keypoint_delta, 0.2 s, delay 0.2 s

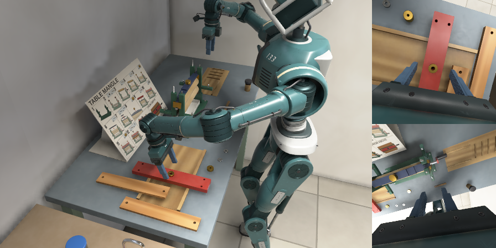R 114 645 1420, -1 100 0, 41 0 91, 37. L -61 887 887, 32 94 -11, -33 0 -94, 80. Base. Camera 952, 0 61 80, 100 0 0

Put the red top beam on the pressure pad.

R500500500 L501530501502500507497500492
